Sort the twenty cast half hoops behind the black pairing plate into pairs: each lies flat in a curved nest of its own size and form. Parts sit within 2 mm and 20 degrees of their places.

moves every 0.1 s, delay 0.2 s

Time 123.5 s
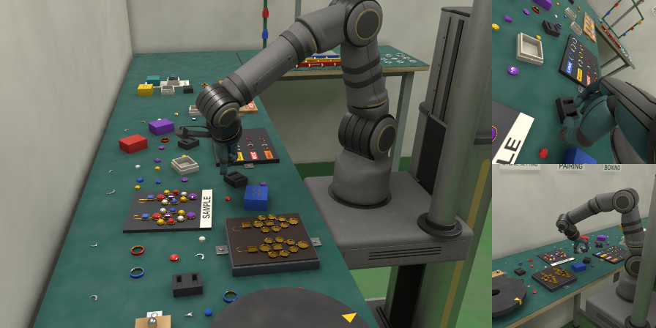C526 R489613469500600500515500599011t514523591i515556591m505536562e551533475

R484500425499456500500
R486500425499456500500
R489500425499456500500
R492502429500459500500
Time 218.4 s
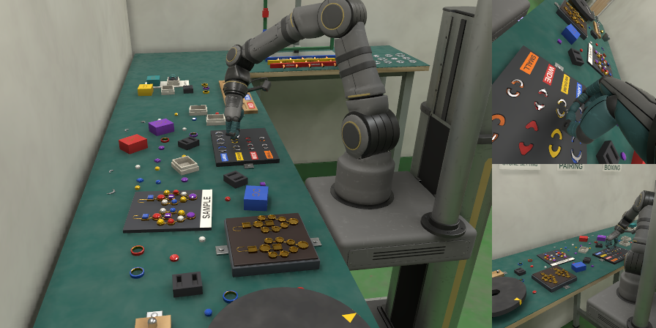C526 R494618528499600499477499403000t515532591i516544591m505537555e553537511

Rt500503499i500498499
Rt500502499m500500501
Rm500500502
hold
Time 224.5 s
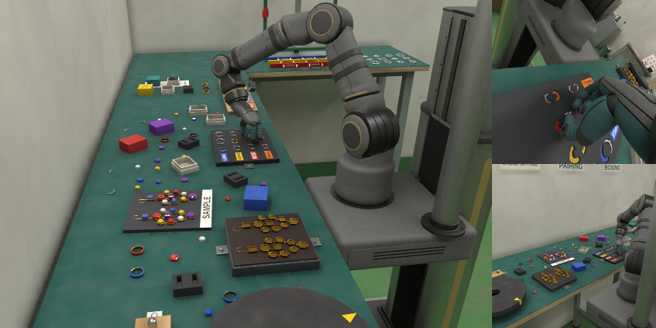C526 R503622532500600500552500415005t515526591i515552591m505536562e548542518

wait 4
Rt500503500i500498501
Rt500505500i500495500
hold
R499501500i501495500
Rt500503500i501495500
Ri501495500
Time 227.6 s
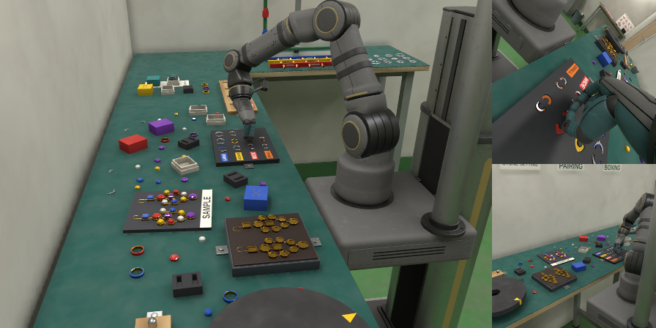C526 R501621532500600500513500401000t515532590i516545592m506537554e551540516

hold
hold
R499500500500498500500
R499501500
R499502500500498500500
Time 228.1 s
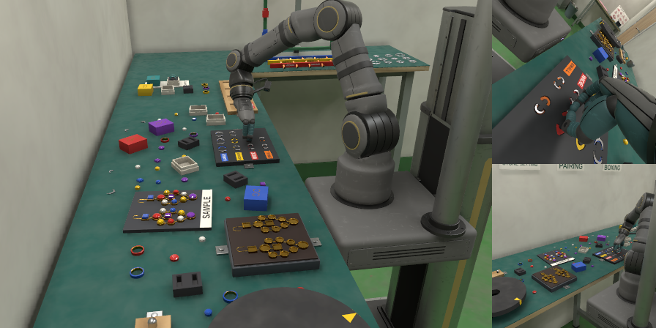C526 R501621532500600500508500400000t515532590i516545592m506537554e552540516

hold
hold
hold
Rt500502500i501497498
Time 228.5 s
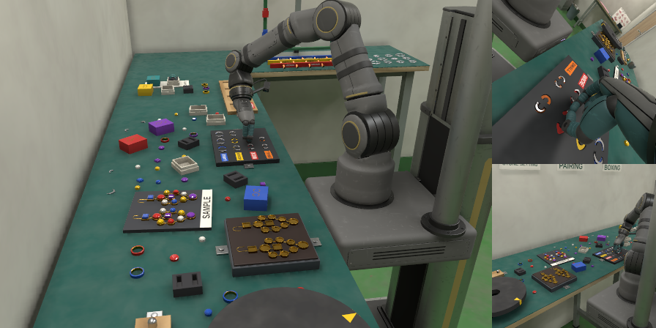C526 R501622532500600500510500401000t515532590i516545592m506537554e551540516

Rt500501500i500499499
Rt500499500i500501500
Rt500498500i500502500
Rt500497500i500502500
Rt500496500i499505500m500500501
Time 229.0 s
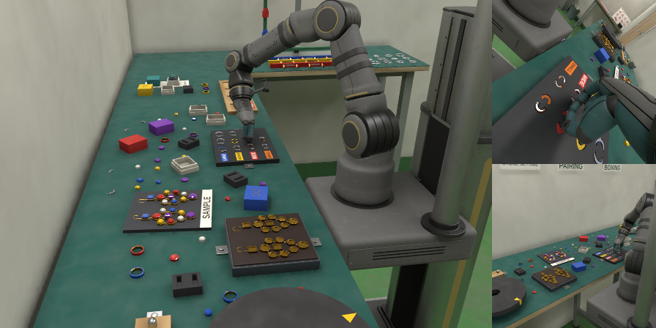C526 R501622532500600500510500401000t515531590i516546592m506537554e551540516

Rt500496500i499506500m500499504
Rm500500505
Rm500500505
Rm500500505
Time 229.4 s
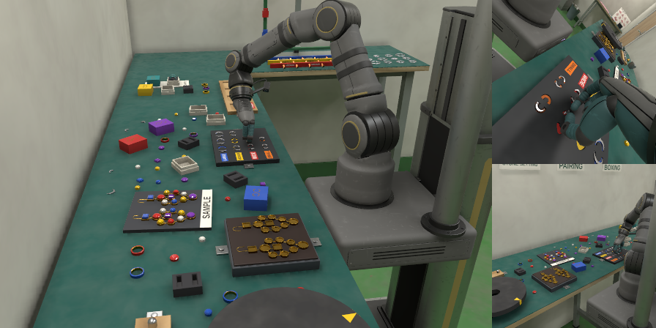C526 R501622532500600500510500401003t515528590i515550592m506537555e551540516

hold
hold
R494496497500504499500t499495500i499505499
R487491493500509498500
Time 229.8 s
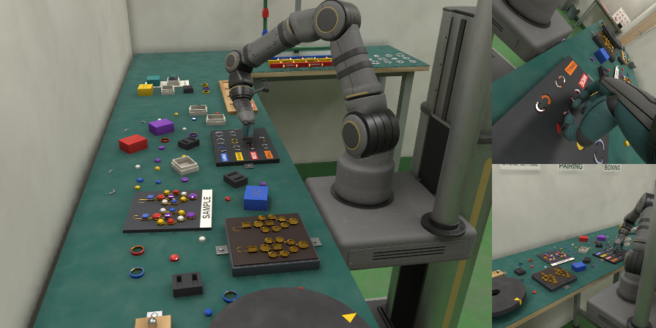C526 R501622532500600500510500401006t515526590i515553592m506537561e551540516

R475487486500518497500
R465486480499526496500
R455490474499534495500
R449495471498539495500
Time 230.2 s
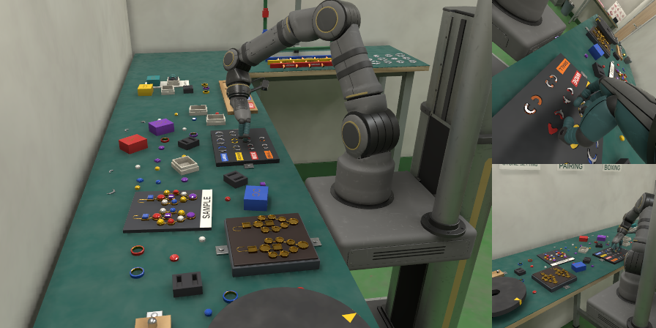C526 R498620530501600500502500400012t514522590i514557591m506537562e551540516

R446498469498542495500
R445499468497543495500
R446500469496543495500
R447500469495543495500
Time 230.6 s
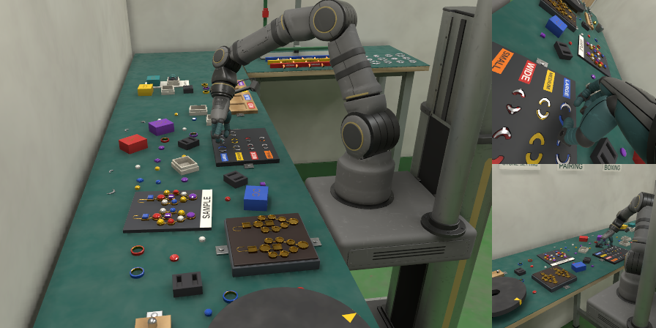C526 R482617521507600497462500407013t514521590i514558591m506537562e548539513

R448500470495544496500
R449500471495544497500
R451500472495544498500
R453500473494544499500
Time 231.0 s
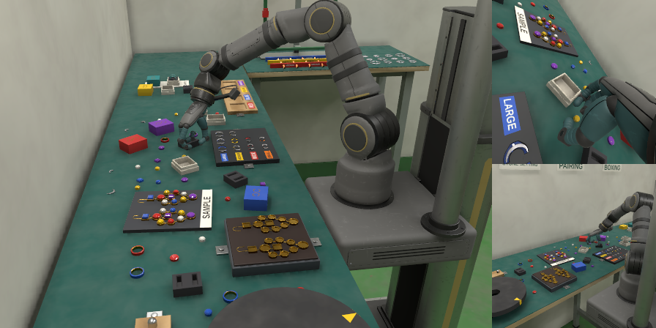C526 R465617511510599489424500435013t514521590i514558591m506537562e545539509

R456500473494544499500
R458500474494543500500
R461501474494543501500
R463501475494543502500
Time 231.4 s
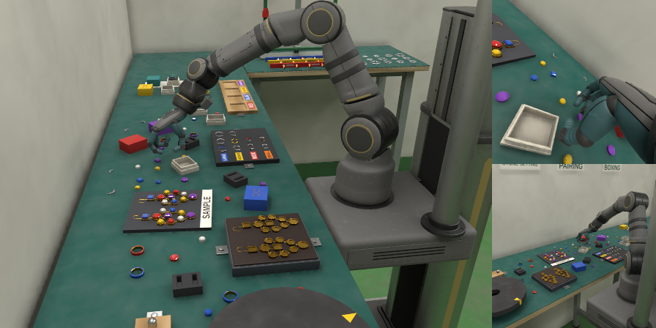C526 R450617502505598478402501479013t514521590i514558591m506537562e541539503

R467501475494544502500
R470500476494544503500
R474499476495544504500
R477498477496543505500
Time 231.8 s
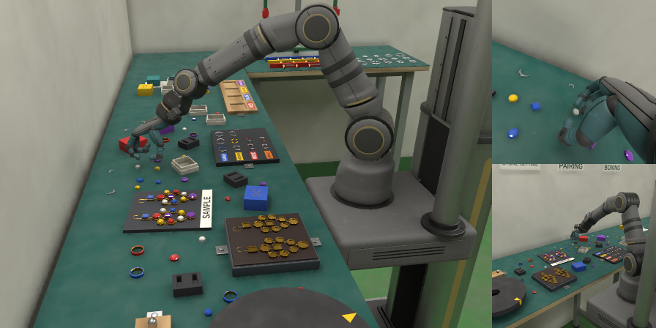C526 R437618493493596472404501527013t514521590i514558591m506537562e536539492

R481498477497543506500
R484497477497544506500
R489496476498544507500
R493496474499544507500
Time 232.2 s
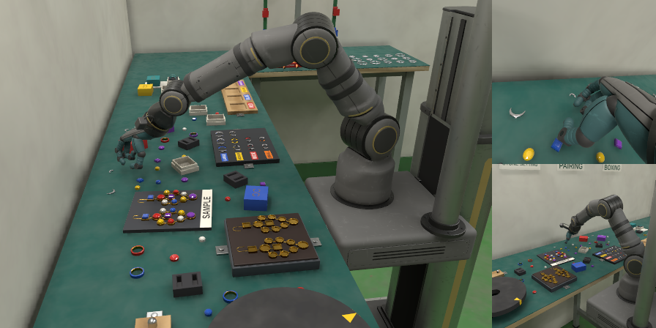C526 R429618485476593473428502569013t514521590i514558591m506537562e532544471

R498497473500543507500
R502499472500543507500
R506504474500540507500
R509509476500537506500
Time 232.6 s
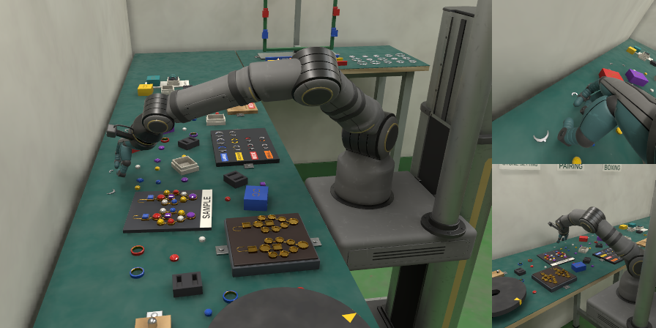C526 R426617478460591486469500595013t514521590i514558591m506537562e531556450

R509512481500529505500
R507513486501521503500
R504509492501512502500
R502505497
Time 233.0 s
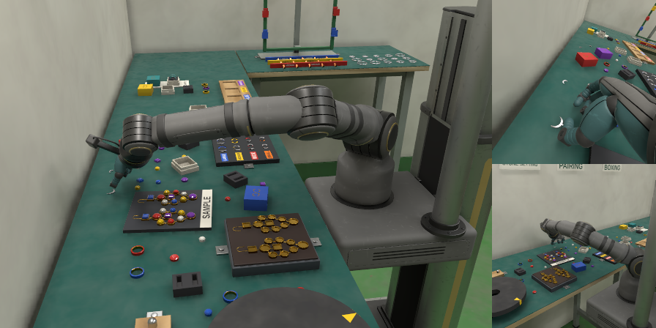C526 R428619470452587505510500599013t514521590i514558591m506537562e528570442

hold
hold
hold
hold
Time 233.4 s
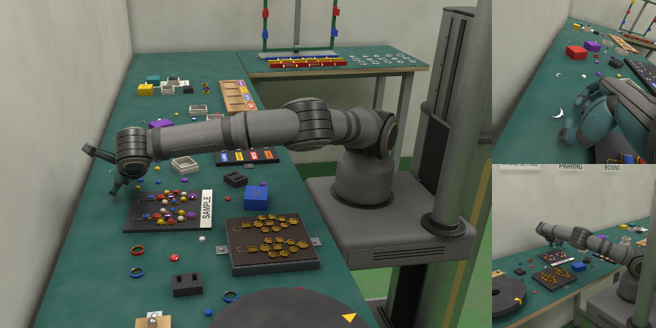C526 R429622468451586511521499598013t514521590i514558591m506537562e527574441

hold
R500499502
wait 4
R499500501
R497501501499500500500
R495502502
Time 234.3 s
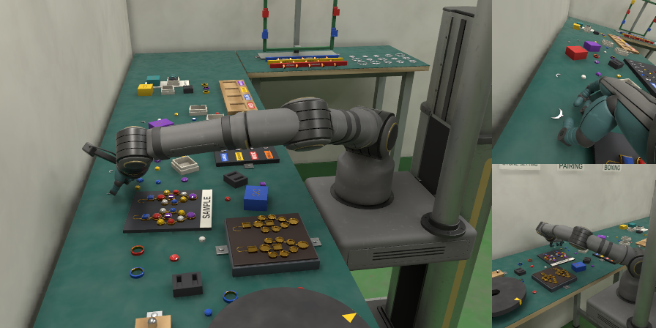C526 R429622468451586511521499598013t514521590i514558591m506537562e527573441

R494502502
R493502502
R493502502
R493502503
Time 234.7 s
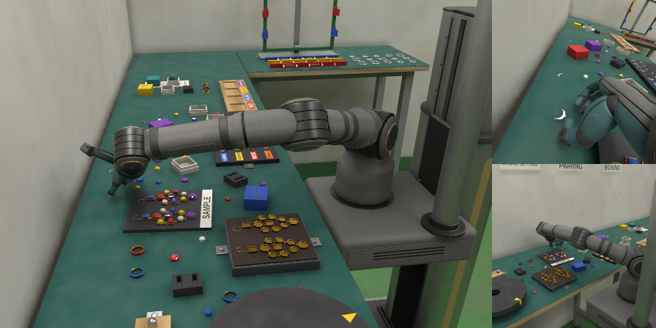C526 R428622469451586511521500598013t514521590i514558591m506537562e526574442

R493502502499500499500
R493502502
R494503502
R495503502
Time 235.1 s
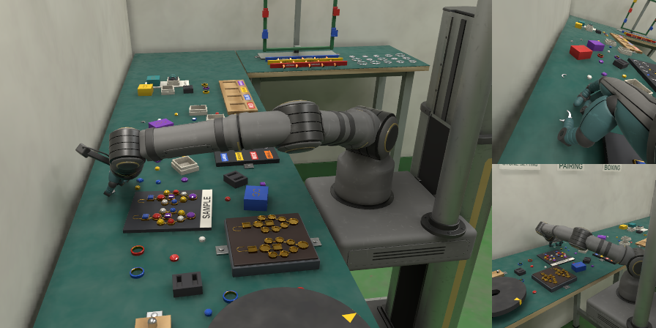C526 R425623469451587510521500598013t514521590i514558591m506537562e523576444

R496503502
R497503501
R499504501
R499505501
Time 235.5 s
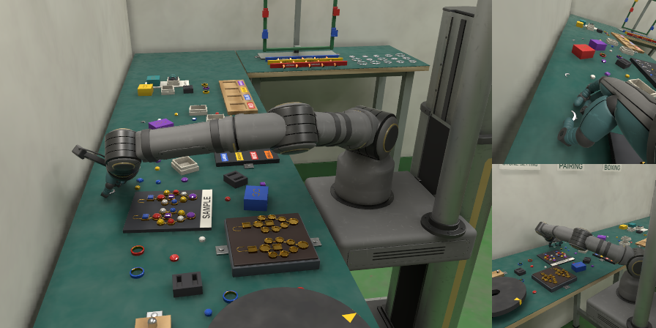C526 R424624469452587510521500598013t514521590i514558591m506537562e521577446

R500506501
R500505501
R500500501
Ri500500501
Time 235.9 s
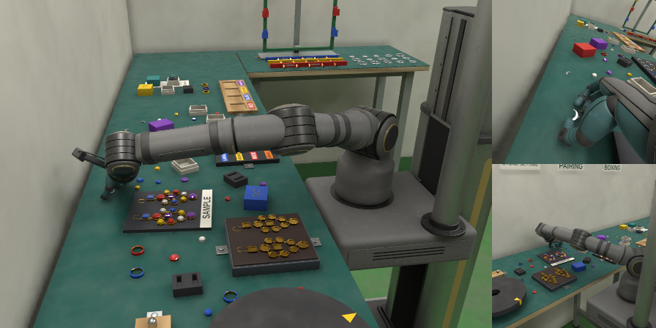C526 R423625470452587510521500598013t514521590i514558591m506537562e521578446

Rt500500501
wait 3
Rt500502500i500498500
Rt500505500i500495500
hold
Ri500495500
Ri501495500
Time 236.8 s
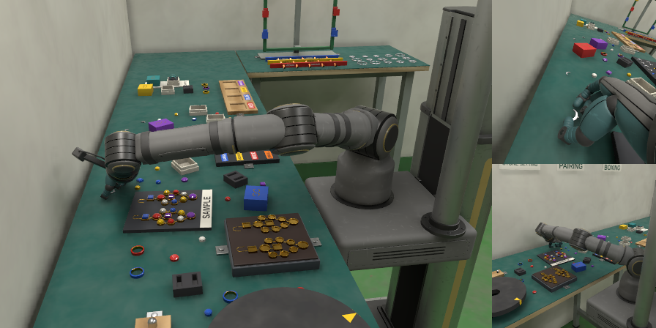C526 R423625470452587510521500598009t515524591i514555592m506537562e521578446

Rt500499499i501498499
Rt500502498i501496498m500500497
Rt500502498i500498498
Rt500503499i500497499
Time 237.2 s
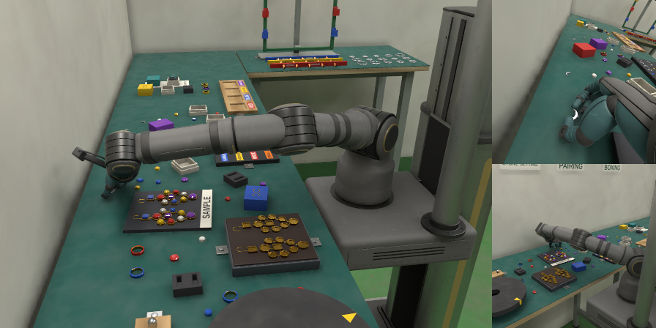C526 R424625470452587510521500598008t515524591i515552592m506537562e521578446

Rm500500497
hold
hold
R500495500
R499489502500499500500
